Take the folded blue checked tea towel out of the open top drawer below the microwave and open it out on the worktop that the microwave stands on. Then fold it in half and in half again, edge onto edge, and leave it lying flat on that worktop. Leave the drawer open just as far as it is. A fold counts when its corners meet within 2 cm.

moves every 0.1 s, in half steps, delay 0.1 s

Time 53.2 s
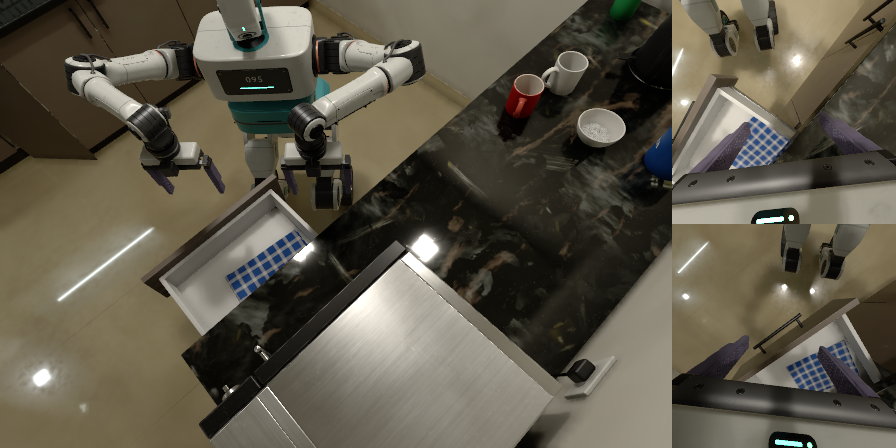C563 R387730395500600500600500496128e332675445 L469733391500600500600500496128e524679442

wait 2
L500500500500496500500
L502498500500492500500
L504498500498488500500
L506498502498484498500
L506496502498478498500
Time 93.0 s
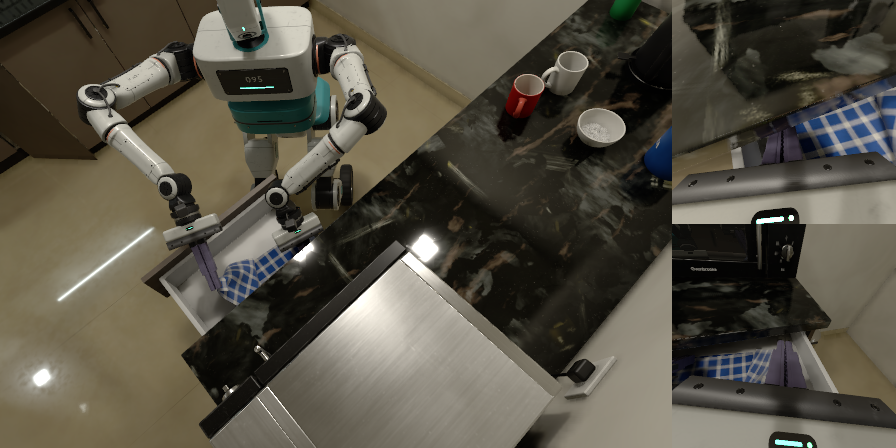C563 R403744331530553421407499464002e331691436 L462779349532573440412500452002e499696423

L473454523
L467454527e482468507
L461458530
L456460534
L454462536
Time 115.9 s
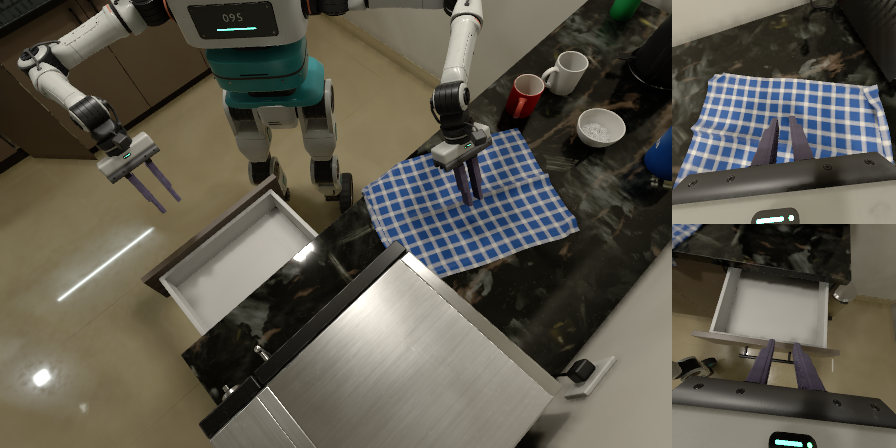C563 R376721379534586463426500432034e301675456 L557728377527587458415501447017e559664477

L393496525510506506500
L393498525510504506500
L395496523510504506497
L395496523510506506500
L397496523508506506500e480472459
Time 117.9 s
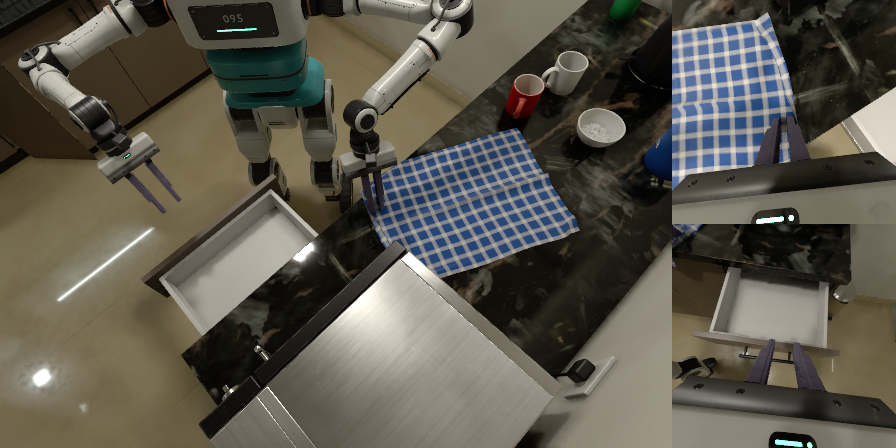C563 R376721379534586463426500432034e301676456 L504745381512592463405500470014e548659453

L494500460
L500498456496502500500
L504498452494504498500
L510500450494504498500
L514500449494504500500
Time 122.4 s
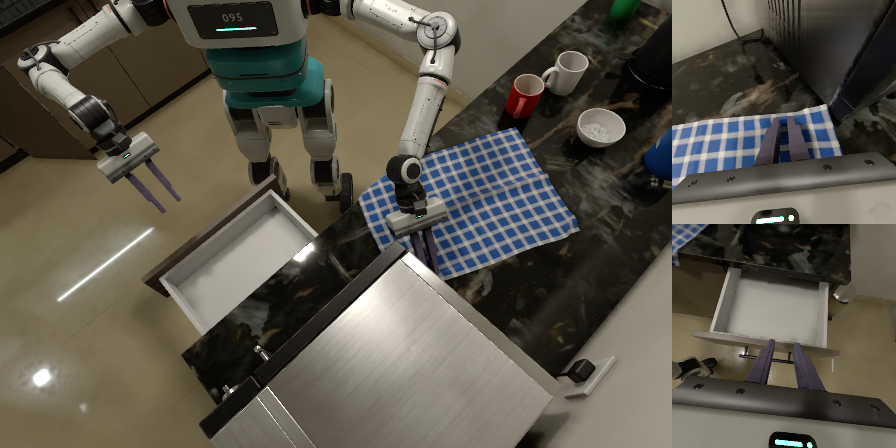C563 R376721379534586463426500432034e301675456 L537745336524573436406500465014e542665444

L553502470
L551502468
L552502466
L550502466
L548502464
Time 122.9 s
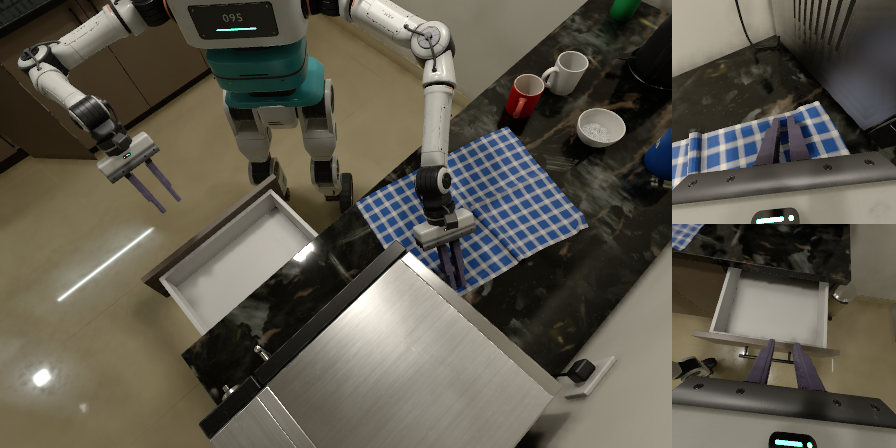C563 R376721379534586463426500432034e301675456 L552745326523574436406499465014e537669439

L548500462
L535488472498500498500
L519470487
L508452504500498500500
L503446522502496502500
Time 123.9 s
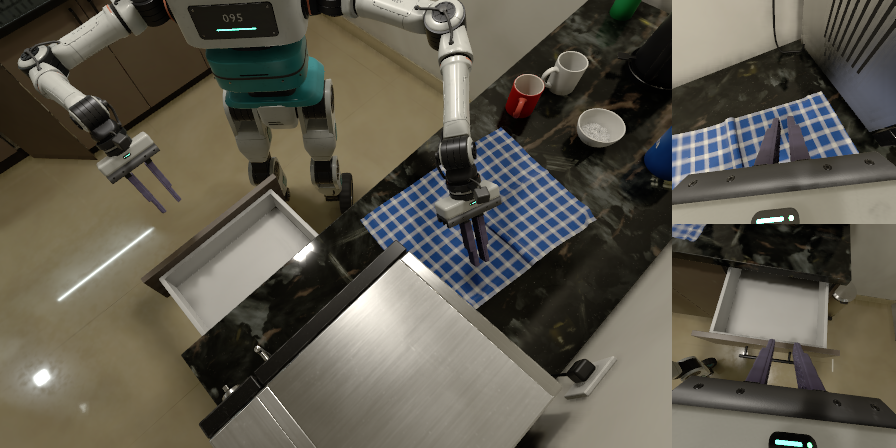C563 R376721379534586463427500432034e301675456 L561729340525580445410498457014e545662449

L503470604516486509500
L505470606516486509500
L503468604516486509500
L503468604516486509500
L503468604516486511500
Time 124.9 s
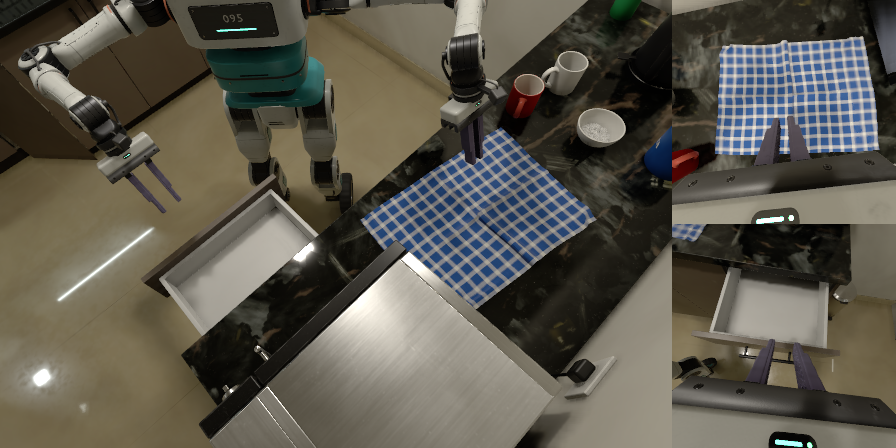C563 R376721379534586463427500432034e301675456 L563710400520595475425499434014e561668488

L503492532
hold
hold
L527530521504500502500
L554558544506500504500
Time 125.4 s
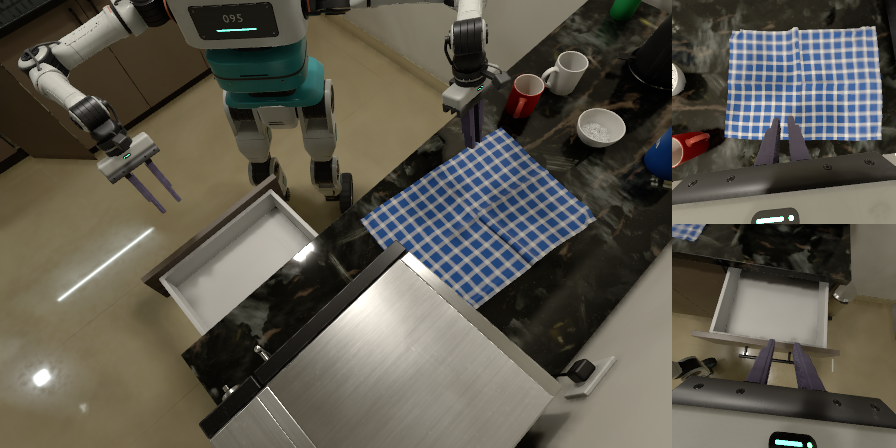C563 R376721378534586463427500432034e301675456 L565712406519596479426500432014e561670491

L566570553506500506500e498546550
L564568553506500506500
L562568551506500504500
L564568553506500504500
L562570551506500504500
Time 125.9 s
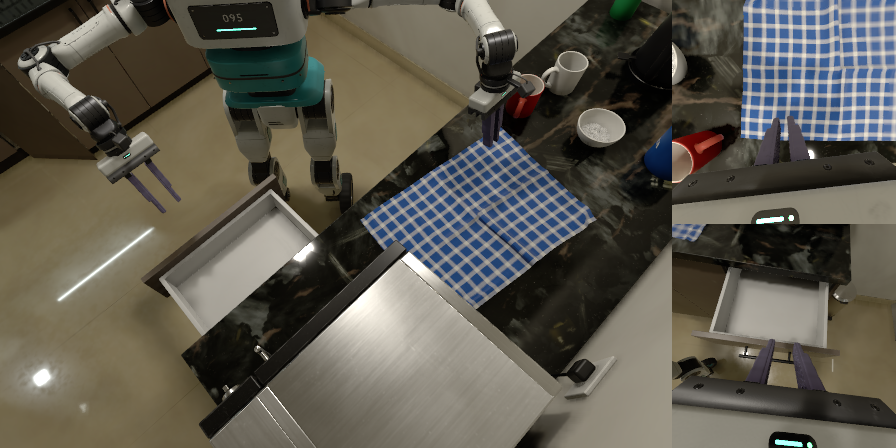C563 R376721379534586463426500432034e301675456 L583731421513598484426499433014e560680504

R500500500 L554570544506500504500e495518520
L535558528e495516514
L514544511e498508508
L504532504e498506506
L498520502
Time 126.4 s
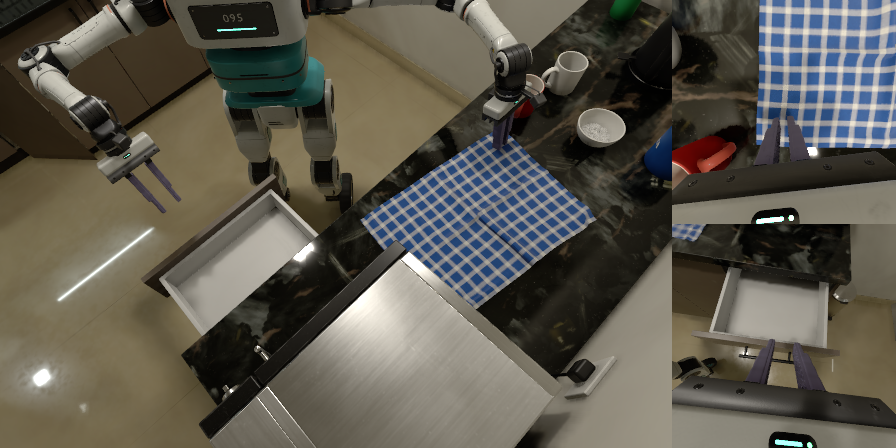C563 R376721379534586463426500432034e301675456 L591746428511599487426500433014e559683507

L479510511
L459504526
L450502534
L448502534e486520537
L448502534e484524535
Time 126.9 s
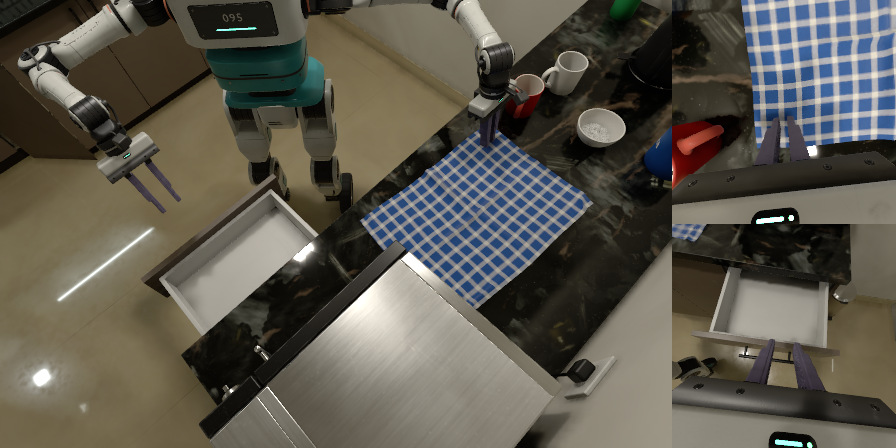C563 R376721379534586463426500432034e301675456 L581747434512598487426500433014e556688516

L450500534e485520533
L459490528e487514525
L471478519
L484464505
L490454492
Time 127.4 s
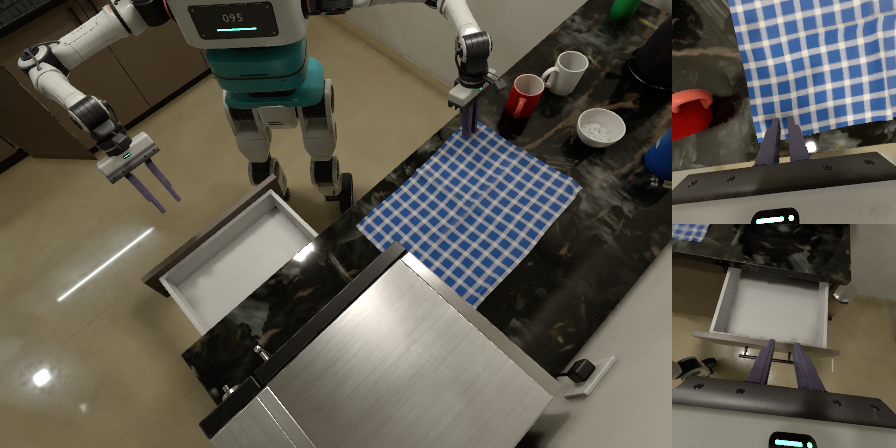C563 R376721379534586463426500432034e301675456 L572742440512598486426500433014e554691522

L487442467500500500500
L483434443498500498500e525472443
L475434427496500496500e525466431
L472438419496500496500e523454427
L472438419496500496500e518450421
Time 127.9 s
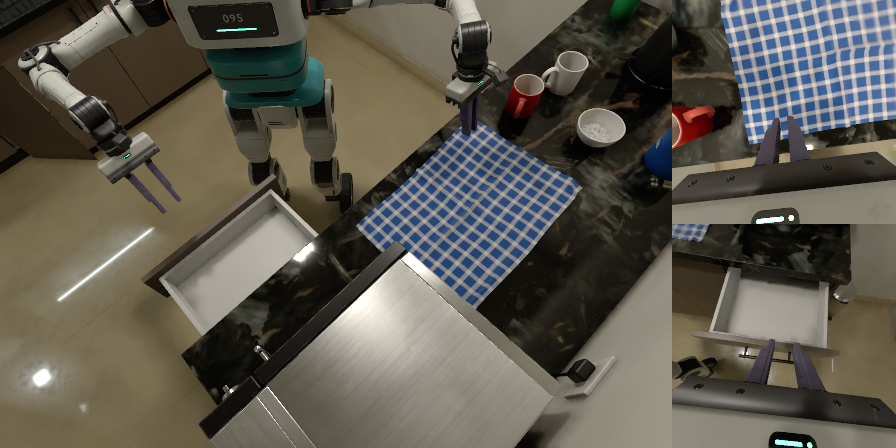C563 R376721379534586463426500432034e301675456 L566725424514598484426500433014e560681506

L472438417494500496500
L474438417494500496500
L472438417494500496500
L472438417494500496500
L473442425494500496500
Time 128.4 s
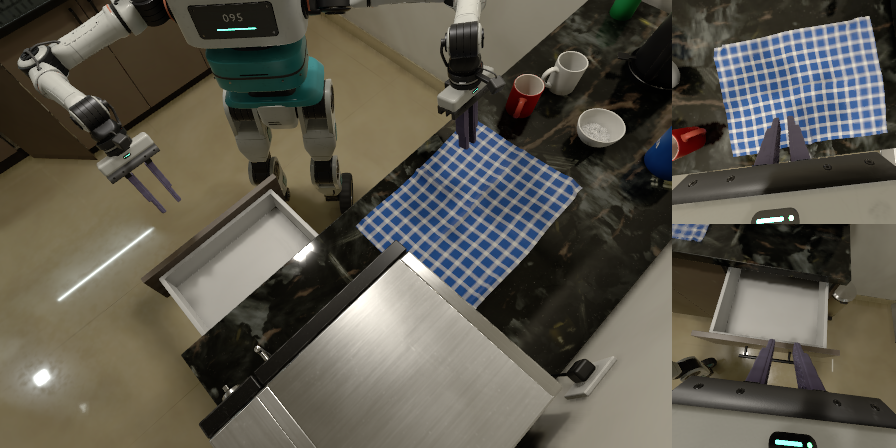C563 R376721379534586463426500432034e301675456 L558707401519596480426500432014e560664484

L484464453
hold
hold
hold
L523524469492500494503
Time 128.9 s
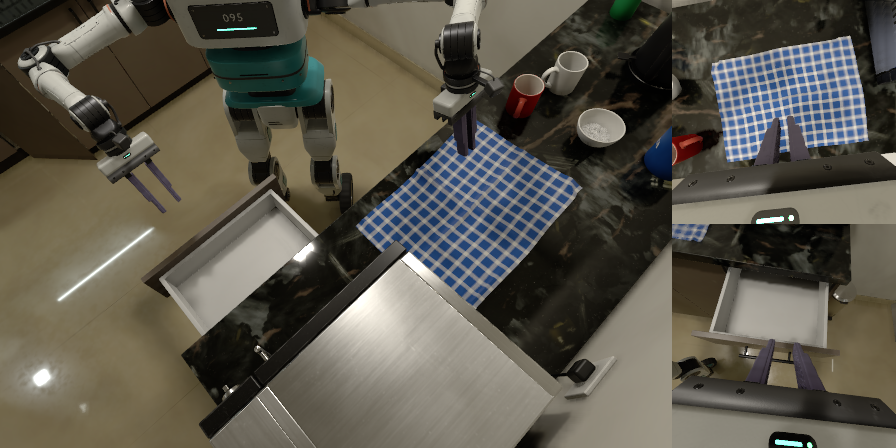C563 R376721379534586463426500432034e301675456 L556703395520596479426500432014e559660479

L551546438488500489505
L561556429488500489500
L559556427487500487507
L559554429485500487500
L559554429485500487503
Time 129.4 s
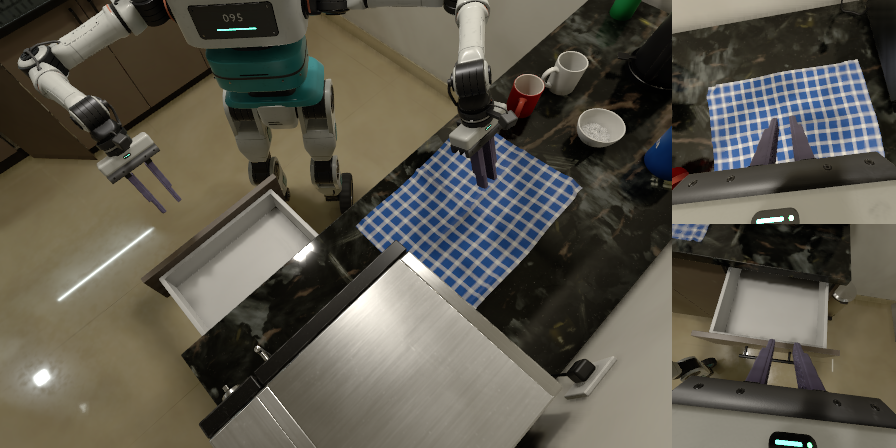C563 R376721379534586463426500432034e301675456 L571717376529590468427500432021e557660473

L559554427485500487500
L561554427485500485500e482502457
L561554429485502485500e478504451
L559552431487502487504
L555556434487500487500
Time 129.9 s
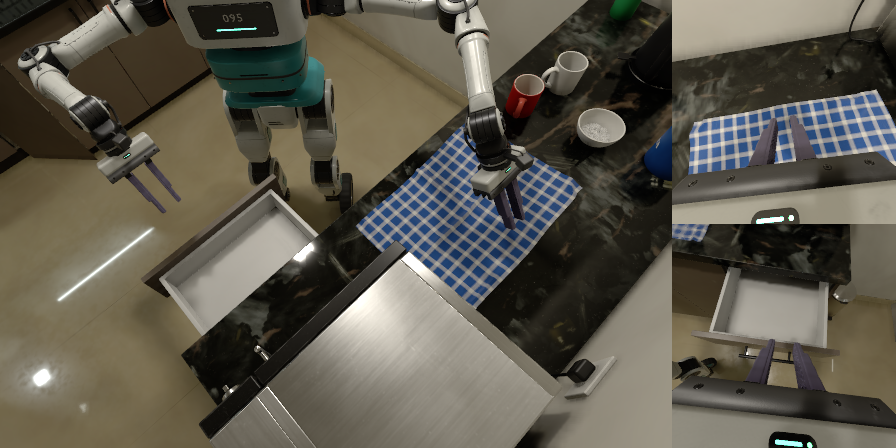C563 R376721379534586463426500432034e301675456 L588732357539582457426500433028e551662458

L547556442486500489500
L530552463490500494500
L515544485
L506530496
L502516498
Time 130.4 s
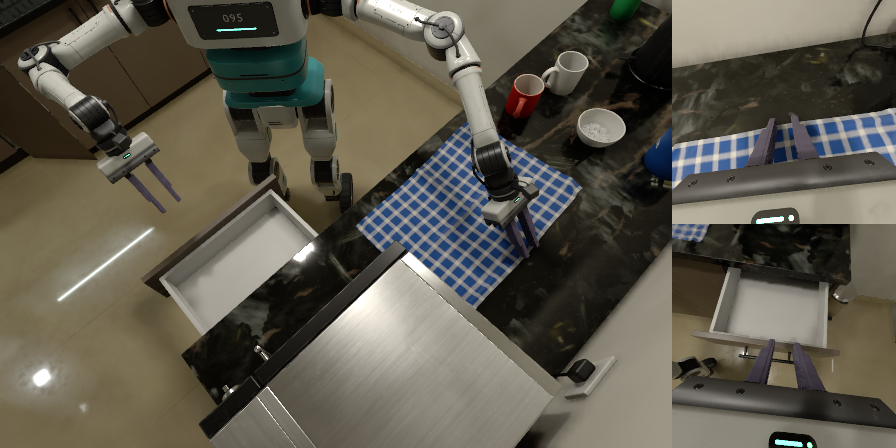C563 R376721379534586463426500432034e301675456 L595744348543577453426500432028e546669449

L500508498
hold
hold
L500504500502502498490
L500504500502502498490
L500502500502500500490
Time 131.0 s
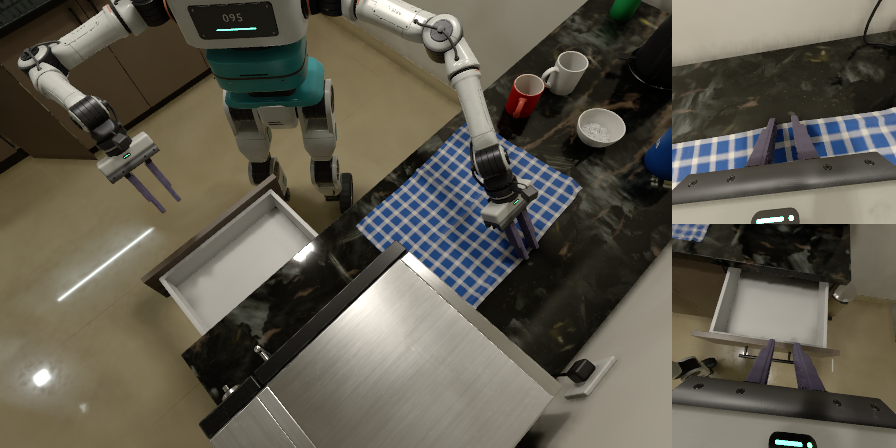C563 R376721379534586463426500432034e301675456 L595745348544576452426501433028e545670448

L500504502500498502490
L500504502500498502491
L500502502500500500491
L500502500500500500491
L502504500500500500495
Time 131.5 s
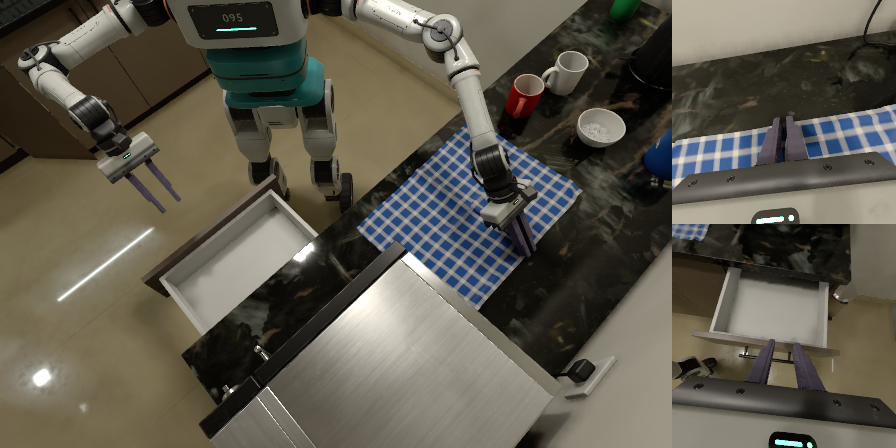C563 R376721379534586463426500432034e301675456 L595745348544576452426500433008e545670449

hold
hold
hold
hold
hold
hold
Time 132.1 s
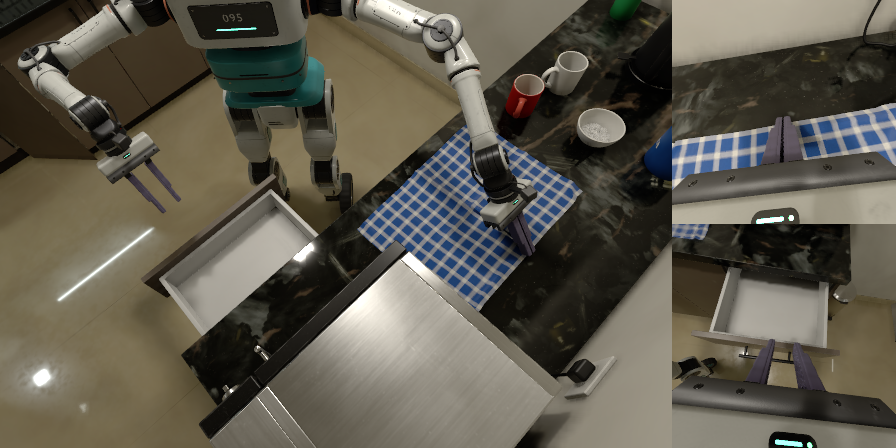C563 R376721379534586463426500432034e301675456 L595745348544576452426500433002e545670449

hold
L494458508
L485414517
L475400529
L466406537
L458418546
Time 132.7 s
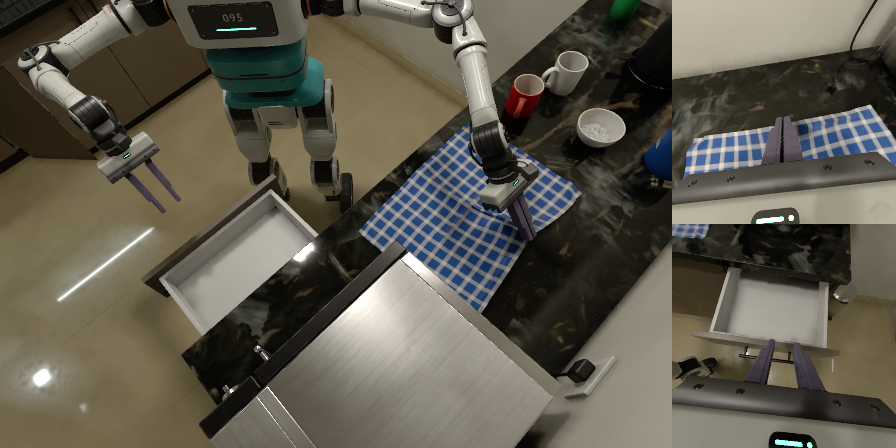C563 R376721379534586463426500432034e301675456 L589725354544576452426500433002e552662460

L449428556
L441440563
L435452567
L433468571
L431480573
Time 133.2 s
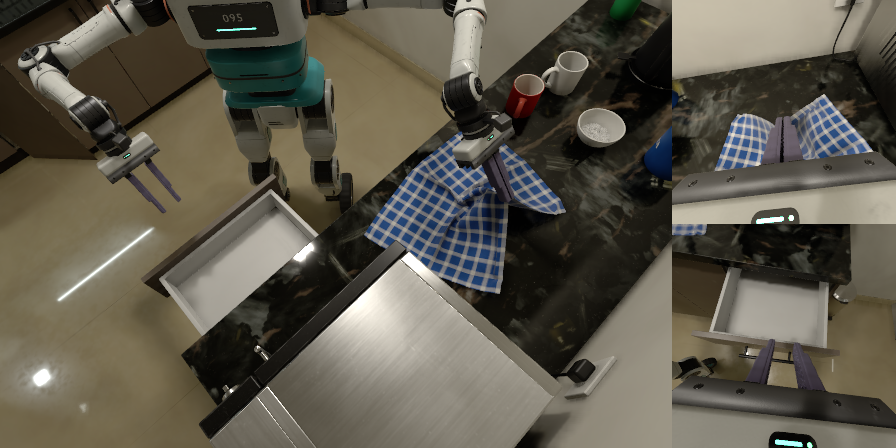C563 R376721379534586463427500432034e301675456 L573710371544576452426500433002e559663477

L429492575
L427506577
L429520575
L431534573
L435550569
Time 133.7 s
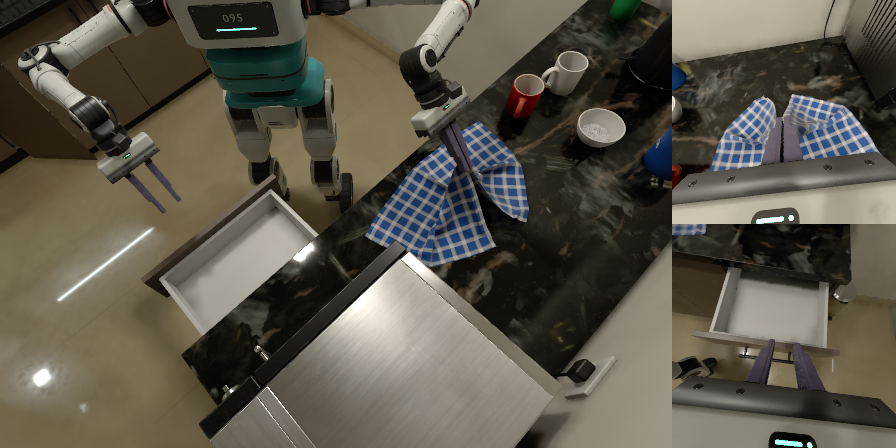C563 R376721379534586463427500432034e301675456 L553713392544576452426500433002e561669489

L439562565
L447574556
L456582546
L469580533502500502500
L479572521
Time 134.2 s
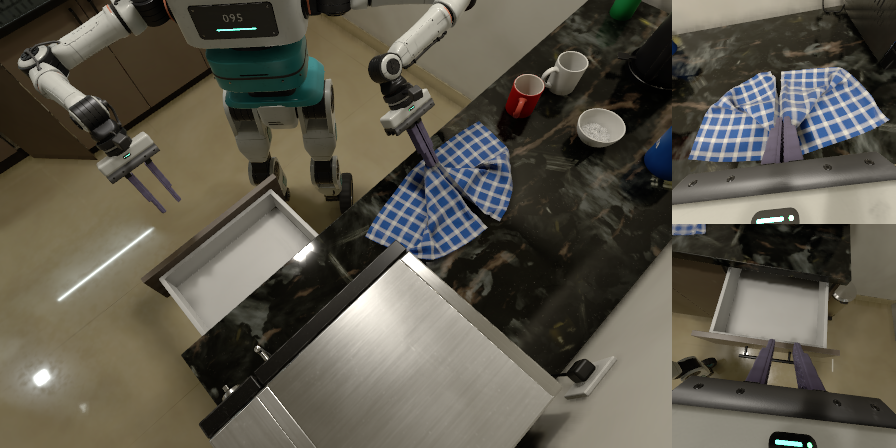C563 R376721379534586463426500432034e301675456 L541730405544576452426500432002e561671493

L487564513
L492554510
L496532504
hold
hold
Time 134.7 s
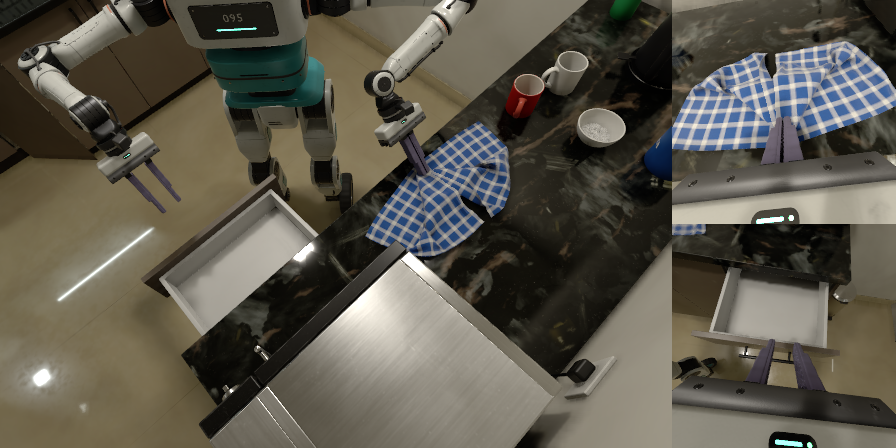C563 R376721379534586463426500432034e301675456 L538744408543576452426500433002e561671489

L500500500
L500500500500500500512
hold
L500498500500500500527
hold
L500498500500500500524
L500494500
L500488500
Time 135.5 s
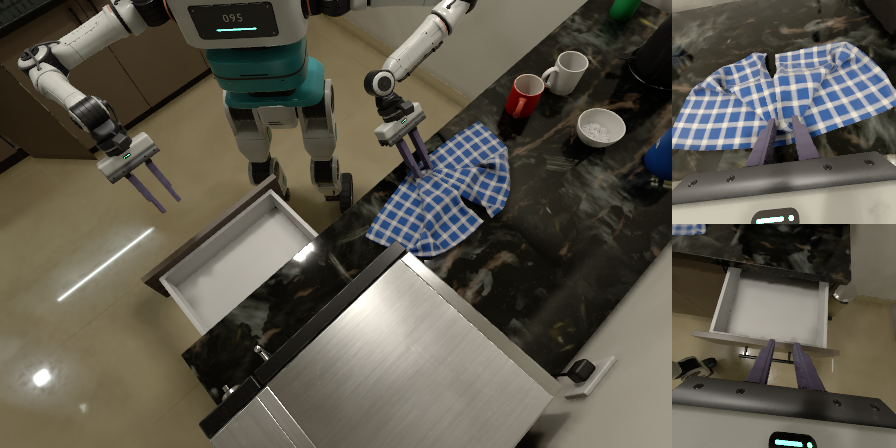C563 R376721379534586463426500432034e301675456 L538743408543577452426500432029e561671490

L506474492502500502500
L515456483504500504497
L532456463506500504500
L549468442508500506500
L559482429508500506500
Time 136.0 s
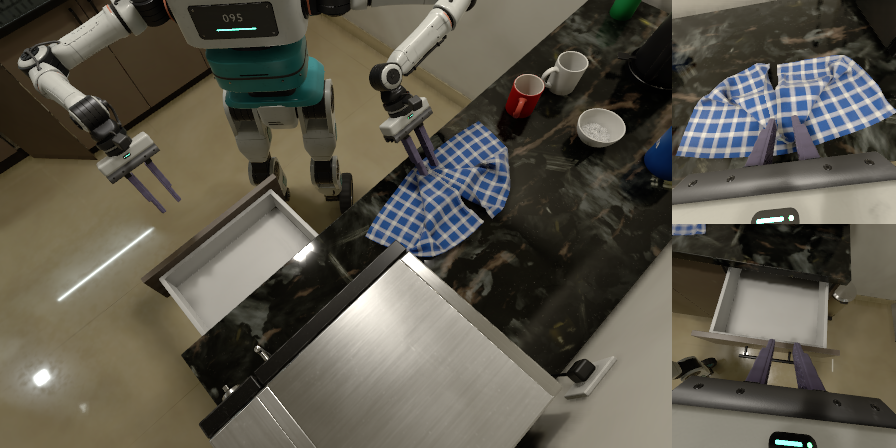C563 R376721379534586463426500432034e301675456 L543734402541580455426500432026e561670490

L563492423508500506500
L564496421508500506500
L564498421508500506500
L561508427506500506500
L555520434504500504500
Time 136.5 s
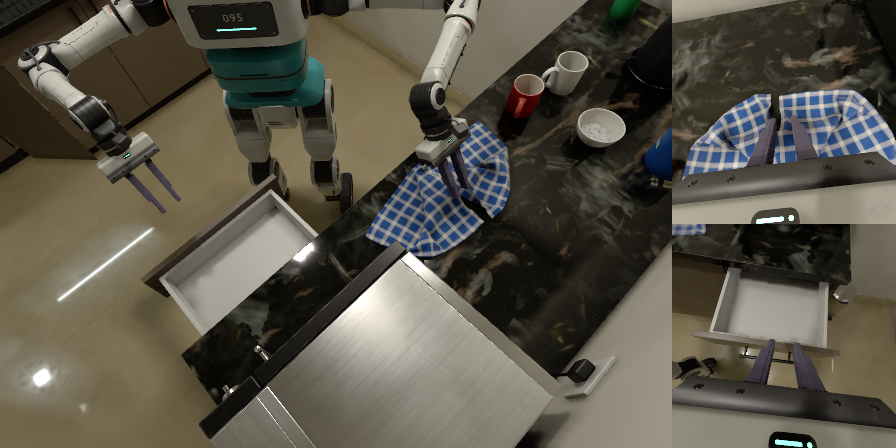C563 R376721379534586463426500432034e301675456 L561732380535586462426500432026e559666476

L547530444e484492453
L538538454e484494457
L525530471
L510514490
hold
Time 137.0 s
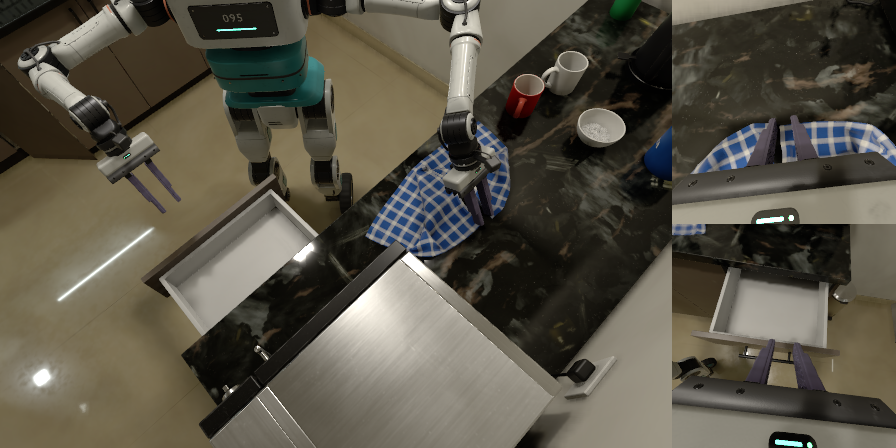C563 R376721378534586463426500432034e301675456 L571739368534587463426500432026e555665466

hold
L500502500
hold
hold
L500502500
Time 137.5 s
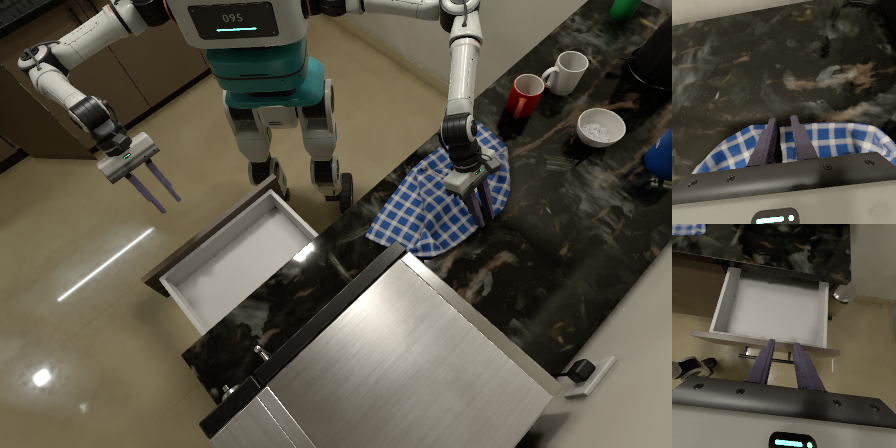C563 R376721379534586463426500432034e301675456 L571740368534587463426500432026e555665466

hold
hold
hold
L498518504
L496534506
L498532506
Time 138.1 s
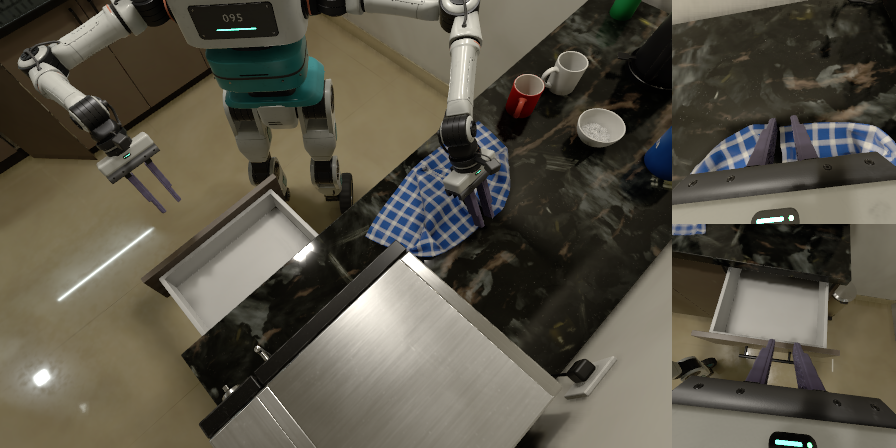C563 R376721379534586463426500432034e301675456 L570743369534587463427500432026e555666466

L500518502
hold
hold
hold
L500506502502502500474
L500506500502504500500
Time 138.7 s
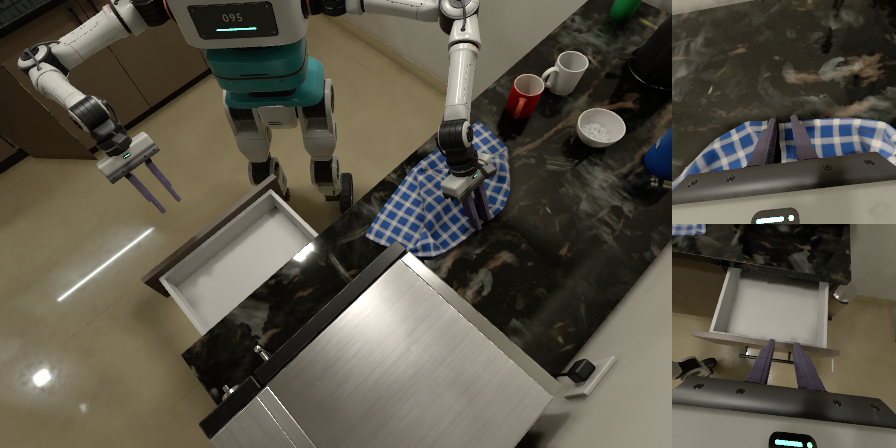C563 R376721379534586463426500432034e301675456 L570746369534586463426500432026e555666466

hold
L502506502500498500500
hold
hold
hold
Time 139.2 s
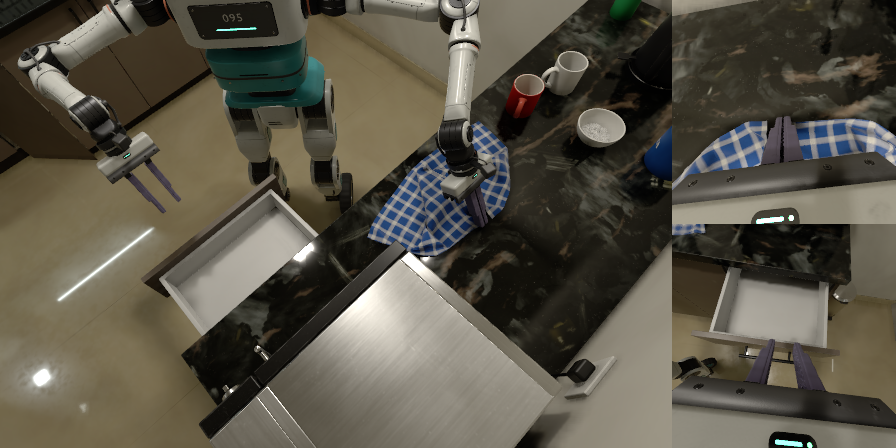C563 R376721379534586463426500432034e301675456 L570746369534586462426500433002e555666466

hold
hold
L492466500
L478426499500504500500
L462408496500508500500
L450416494500510500500
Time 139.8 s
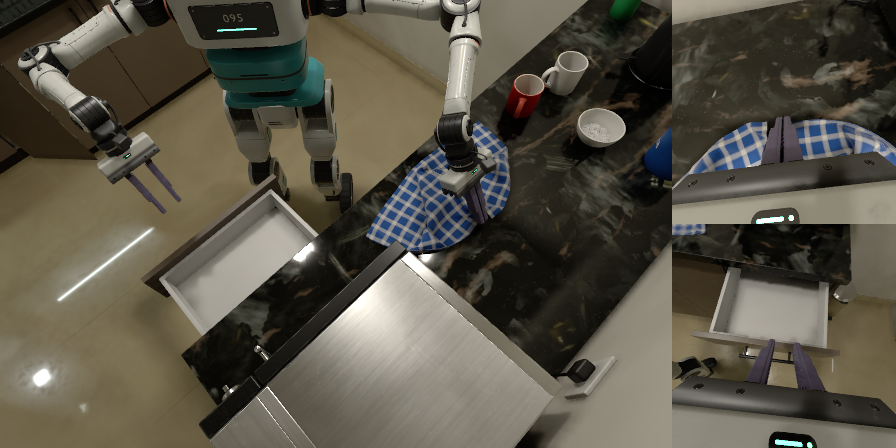C563 R376721379534586463426500432034e301675456 L567735369533586461425500434002e556664468

L438428489498512498500
L426440489496516498500e496480496
L416452490496518498500e494478492
L408464488498520500500
L406478488498520500500
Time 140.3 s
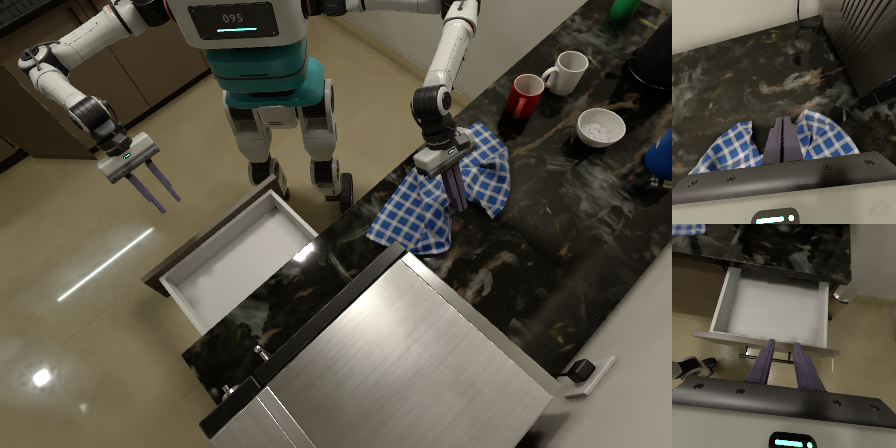C563 R376721379534586463426500432034e301675456 L547718366529584455416500446002e555659466

L405490486496520498500
L402504488496522498500
L402516488496522500500
L408530488496520500500e481496467
L414544488496518498500e480496465
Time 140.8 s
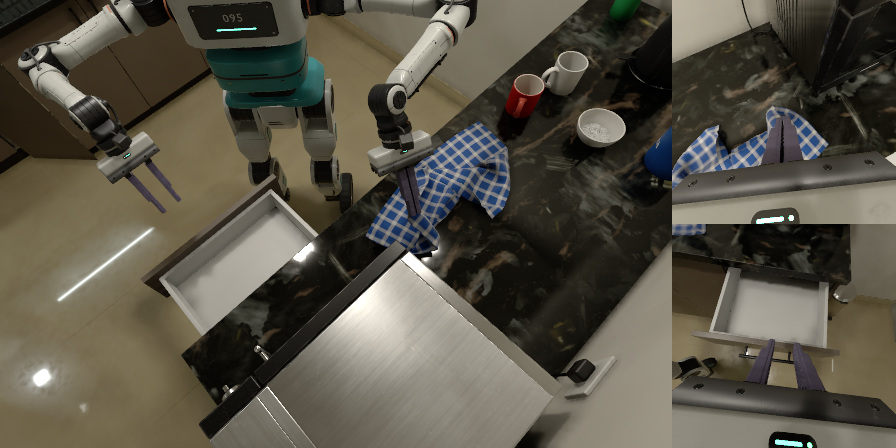C563 R376721379534586463426500432034e301675456 L520718363520582447407500463002e550658458

L422558491498518500500
L432566493498516500500
L450570494498512500500
L466568496498508500500
L480562497
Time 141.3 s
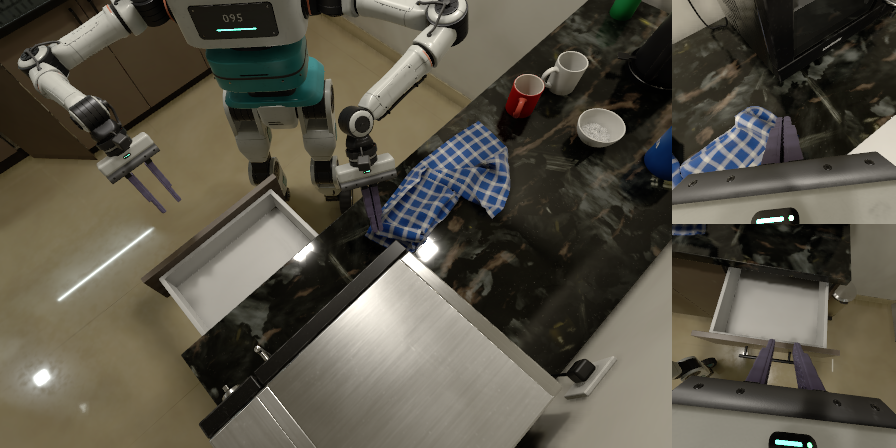C563 R376721379534586463426500432034e301675456 L502735360514581443403500477002e545662448

L488550499500502500500
L494528500500502500500
L498508500
hold
hold
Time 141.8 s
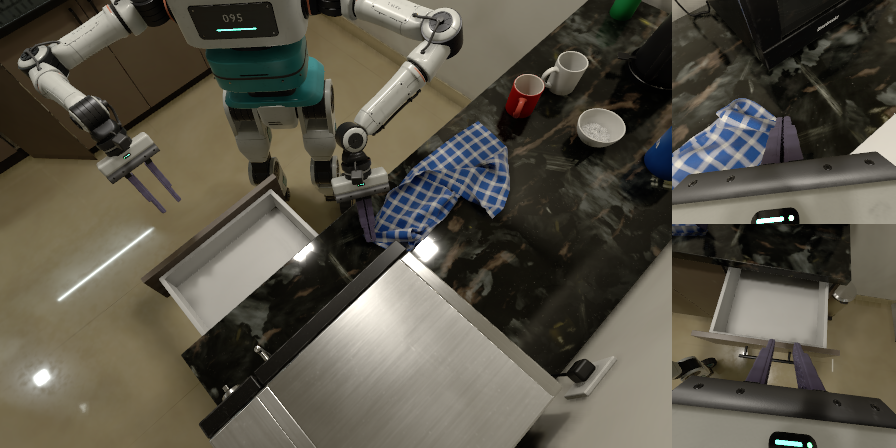C563 R376721379534586463426500432034e301675456 L500744360513581443402500478002e544665447

hold
hold
L500498498
hold
L500498500
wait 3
L500500500500502500500
L500500498500514500500e508492510
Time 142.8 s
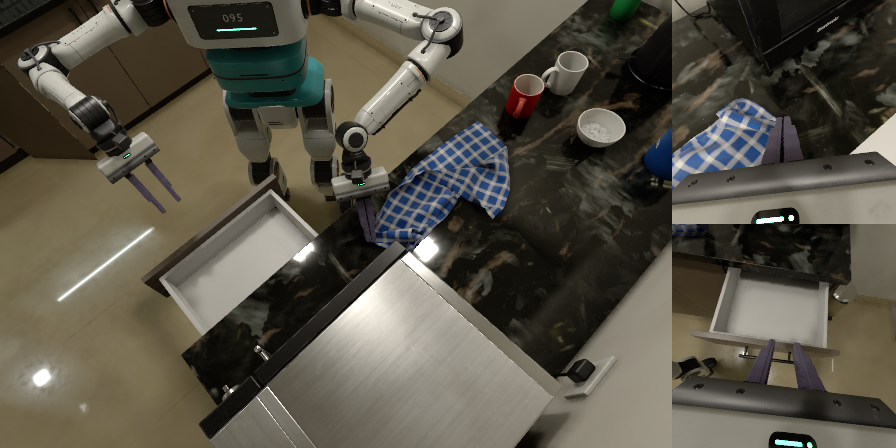C563 R376721379534586463426500432034e301675456 L500744360513581443402500478002e544665447

L498500498502528500500
L500500500504534500500
L500502500506534500500
L500502500504534500500
L498500500504534500500
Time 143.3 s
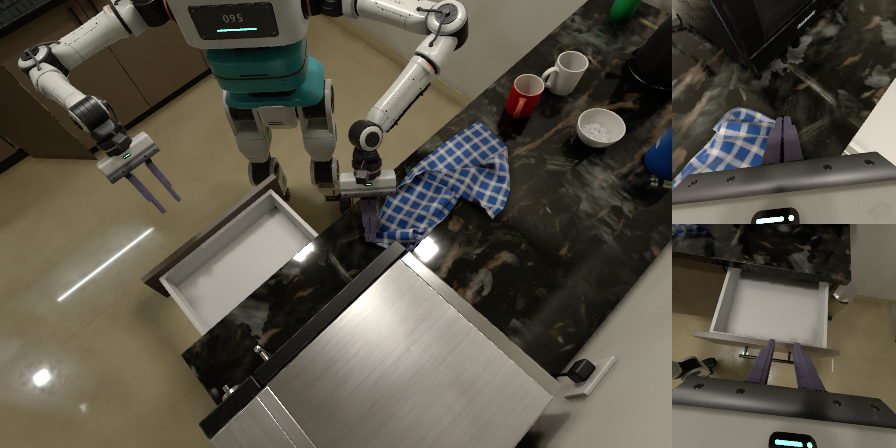C563 R376721379534586463426500432034e301675456 L499744360497583444400500505002e548664452

L498500500504534498500
L498500500504534498511
L500500500504532500500
L500500500502526500500
L498500502500516500500
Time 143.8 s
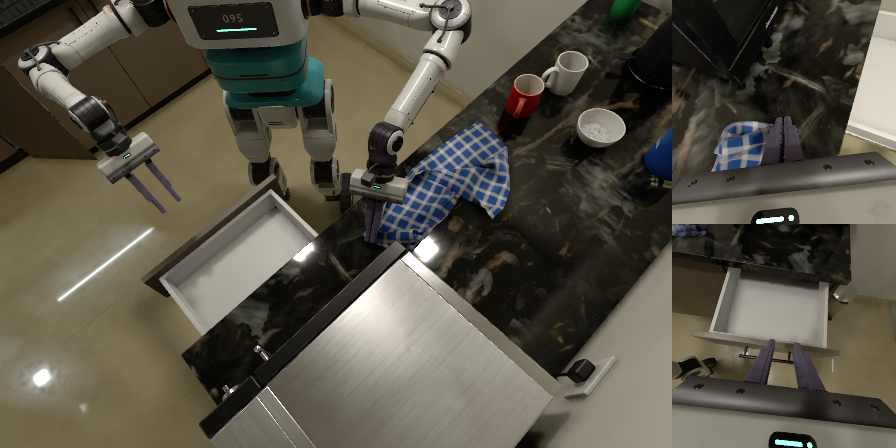C563 R376721379534586463426500432034e301675456 L499744360481585450406500535013e549664455

L498498502500506500509
hold
L500498500
hold
hold
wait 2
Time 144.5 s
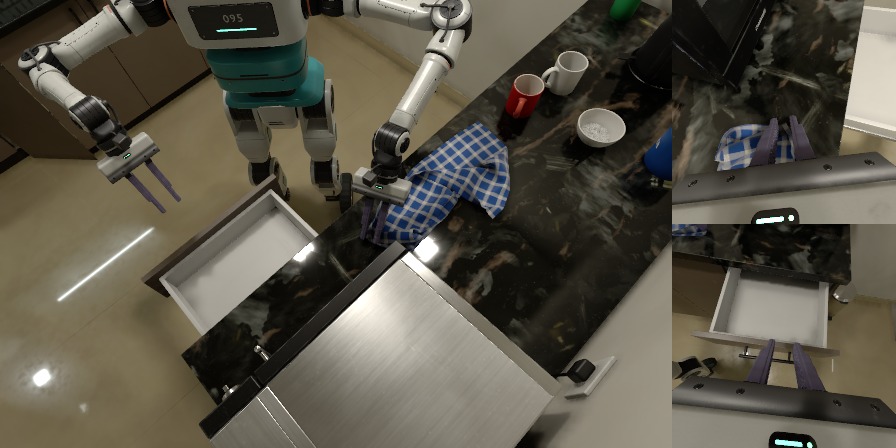C563 R376721379534586463426500432034e301675456 L499743360479585451408500540022e550664455

L494496504e498490498
L488490507
L488478509
L495466512
L509450512
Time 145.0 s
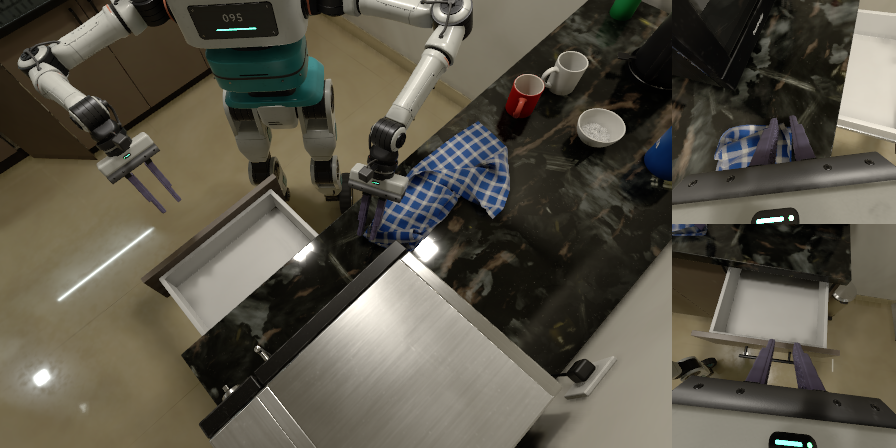C563 R376721379534586463427500432034e301675456 L497739362479585451408500540022e550662456

L523442515502498500500
L535450518504486500500
L545464520504472500500
L555474522506464500500
L561478523506462500500
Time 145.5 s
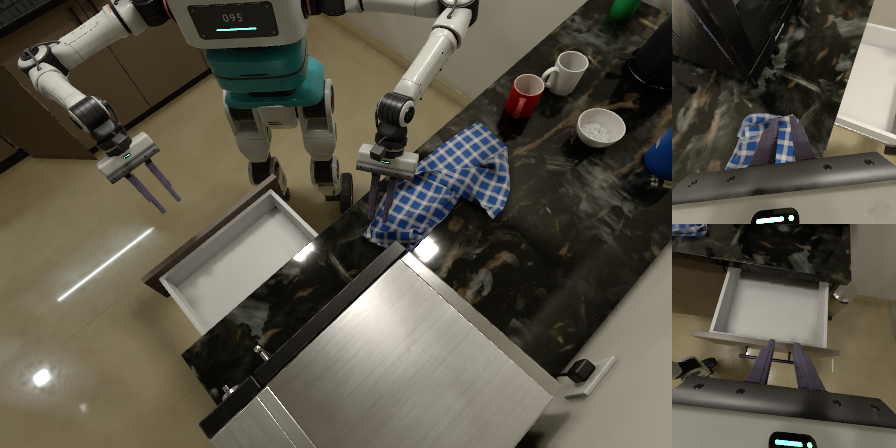C563 R376721379534586463426500432034e301675456 L508726367488586451402499522022e554660465

L561480525506464500500
L561480525506464500503
L561480527506462500500
L561480527506462502500
L561480527508462500500
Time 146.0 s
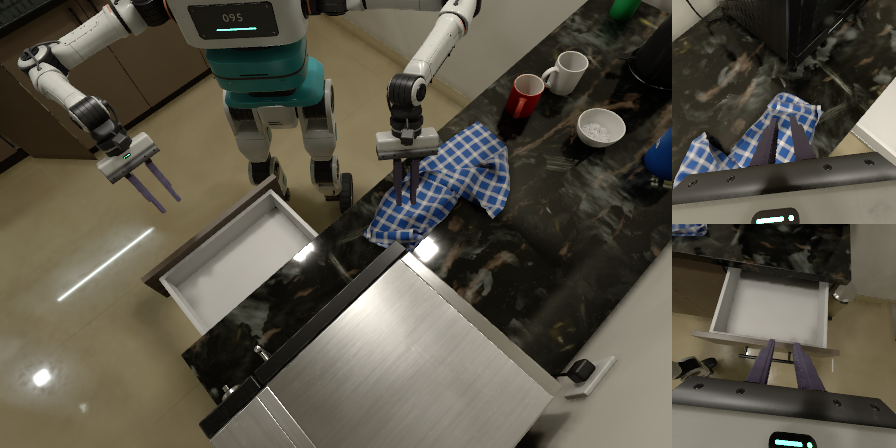C563 R376721379534586463426500432034e301675456 L525721375504589454401497486022e557661472

L563480527508462500500
L561480527506464500500
L561480527506464500500
L561480529506462500500e502492510
L559480529506462500500
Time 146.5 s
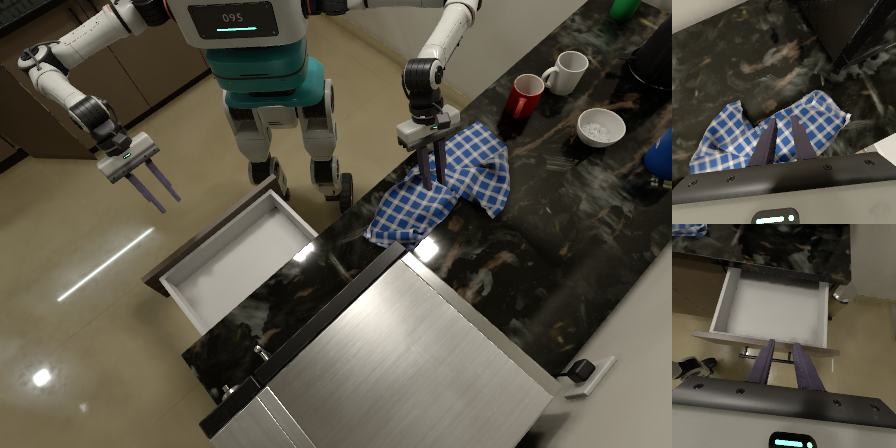C563 R376721379534586463426500432034e301675456 L542715382518591463412498452025e559661476

L559480529506464500500
L557482527506466500500
L533488515504478500500
L510496504
hold
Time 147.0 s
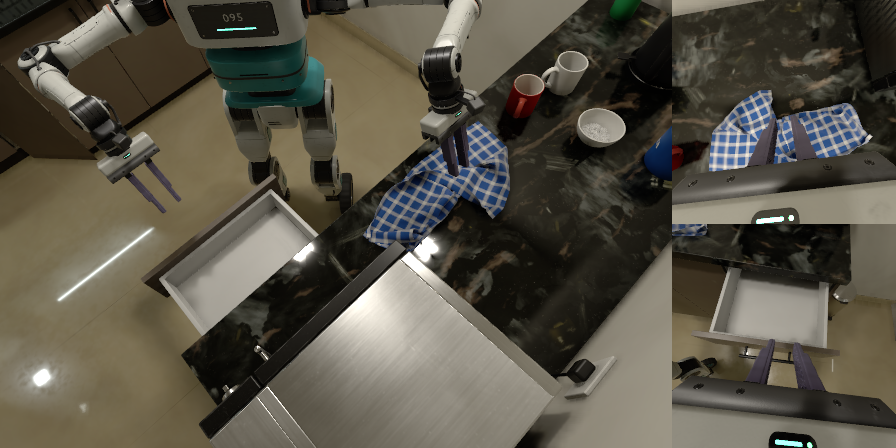C563 R376721379534586463426500432034e301675456 L553711388525593472427499432025e559661477

hold
hold
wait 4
L527530483498500498500
L553558468494500494500
L564568465492500494500
